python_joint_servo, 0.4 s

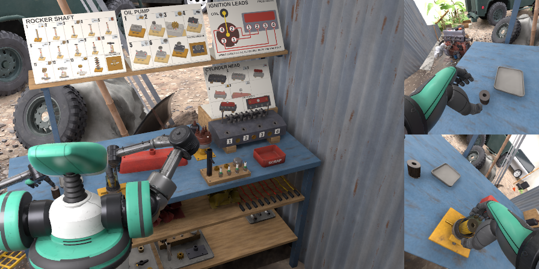R joints 132 38 -124 121 70 -54 78, 486 -62 109, -1 -1 -100, 97 23 -1, 63, tips 15 8 124, 22 85 126, 4 85 125, -13 86 122, -28 88 109. L joints 78 67 -72 132 39 -90 125, 505 227 109, 37 -27 -89, -59 -81 0, 63, tips 15 -8 125, 21 -86 126, 4 -85 125, -13 -86 122, -27 -87 110. Torso joints 228. Base. Camera -976 -265 1186, 85 -13 -51, -15 -99 0
right.servo_j([2.312, 0.658, -2.159, 2.107, 1.214, -0.943, 1.354])
right.gripper.move(0.063)
right.move_thumb(0.015, 0.008, 0.124)
right.move_index(0.022, 0.085, 0.126)
right.move_middle(0.004, 0.085, 0.125)
right.move_ring(-0.013, 0.086, 0.122)
right.move_little(-0.028, 0.088, 0.109)
left.servo_j([1.359, 1.177, -1.265, 2.296, 0.675, -1.565, 2.174])
left.gripper.move(0.063)
left.move_thumb(0.015, -0.008, 0.125)
left.move_index(0.021, -0.086, 0.126)
left.move_middle(0.004, -0.085, 0.125)
left.move_ring(-0.013, -0.086, 0.122)
left.move_little(-0.027, -0.087, 0.110)
torso.move(0.228)
base.move(0.000, 0.000, 0.000)

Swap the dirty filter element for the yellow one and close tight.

right.servo_j([2.205, 0.818, -2.098, 2.000, 1.645, -0.673, 0.272])
right.gripper.move(0.062)
right.move_index(0.021, 0.086, 0.126)
right.move_middle(0.004, 0.086, 0.125)
left.servo_j([1.359, 1.175, -1.265, 2.295, 0.674, -1.568, 2.174])
left.move_thumb(0.015, -0.008, 0.124)
left.move_index(0.021, -0.085, 0.126)
left.move_ring(-0.012, -0.086, 0.122)
left.move_little(-0.028, -0.091, 0.108)
